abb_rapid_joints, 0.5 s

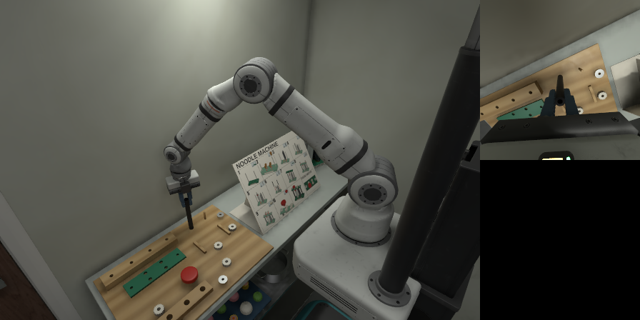R joints -25 46 92 0 41 45, 599 251 143, 1 0 -100, -34 -94 -1, 16. Torso joints 597. Base. Camera -122 649 810, 62 -59 -53, -71 -71 -4
MoveAbsJ [-25.0,46.4,91.6,-0.3,41.5,45.1], vmax, fine, tool0;
g_MoveTo 16.0;
Set_torso [596.8];
Set_base [0.0,0.0,0.0];

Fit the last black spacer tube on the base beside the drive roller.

MoveAbsJ [-25.1,42.7,91.4,-0.2,45.3,45.1], vmax, fine, tool0;
g_MoveTo 0.0;
